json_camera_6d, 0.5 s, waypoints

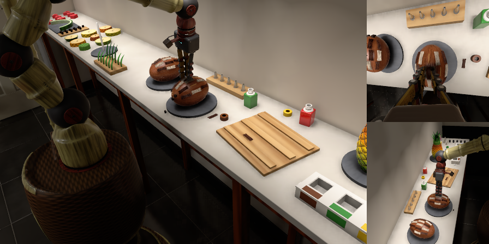R 15 -189 1209, 2 71 70, 60 56 -58, 18. Base. Camera 1510, -11 -83 -55
{"arm": {"position": [0.015, -0.189, 1.209], "rotation": [0.803, -0.432, 0.411, 0.596, 0.556, -0.580], "gripper": 0.018}, "base": [0.000, 0.000, 0.000]}

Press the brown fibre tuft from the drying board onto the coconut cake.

{"arm": {"position": [0.029, -0.195, 1.175], "rotation": [0.748, -0.474, 0.465, 0.664, 0.508, -0.549], "gripper": 0.010}, "base": [0.000, 0.000, 0.000]}
